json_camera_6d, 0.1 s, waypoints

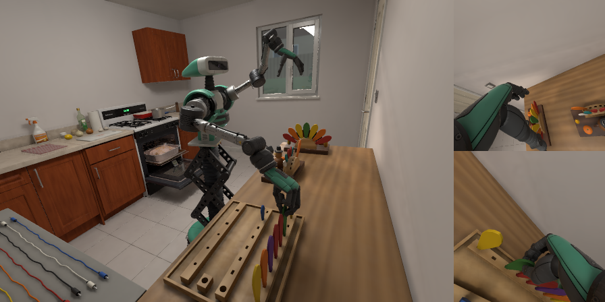R 180 183 649, -2 99 16, 87 9 -48, 2, tips 15 37 124, 24 54 125, 6 53 125, -10 41 64, -22 39 59. L 339 -418 1139, 8 94 33, -97 -1 25, 96, tips 15 12 123, 21 -106 124, 4 -106 125, -13 -107 122, -28 -104 102. Base. Camera 1402, -8 -94 -33
{"right": {"position": [0.180, 0.183, 0.649], "rotation": [0.485, -0.127, 0.865, 0.874, 0.091, -0.477], "gripper": 0.002, "thumb": [0.015, 0.037, 0.124], "index": [0.024, 0.054, 0.125], "middle": [0.006, 0.053, 0.125], "ring": [-0.010, 0.041, 0.064], "little": [-0.022, 0.039, 0.059]}, "left": {"position": [0.339, -0.418, 1.139], "rotation": [-0.240, 0.336, -0.911, -0.968, -0.008, 0.252], "gripper": 0.096, "thumb": [0.015, 0.012, 0.123], "index": [0.021, -0.106, 0.124], "middle": [0.004, -0.106, 0.125], "ring": [-0.013, -0.107, 0.122], "little": [-0.028, -0.104, 0.102]}, "base": [0.000, 0.000, 0.000]}

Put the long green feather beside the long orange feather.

{"right": {"position": [0.179, 0.174, 0.645], "rotation": [0.492, -0.131, 0.860, 0.870, 0.095, -0.483], "gripper": 0.000, "thumb": [0.018, 0.060, 0.114], "index": [0.021, 0.042, 0.120], "middle": [0.005, 0.041, 0.119], "ring": [-0.010, 0.041, 0.060], "little": [-0.021, 0.040, 0.055]}, "left": {"position": [0.340, -0.418, 1.139], "rotation": [-0.238, 0.338, -0.911, -0.968, -0.006, 0.251], "gripper": 0.096, "thumb": [0.015, 0.012, 0.123], "index": [0.021, -0.106, 0.124], "middle": [0.004, -0.106, 0.125], "ring": [-0.013, -0.107, 0.122], "little": [-0.028, -0.104, 0.102]}, "base": [0.000, 0.001, 0.000]}
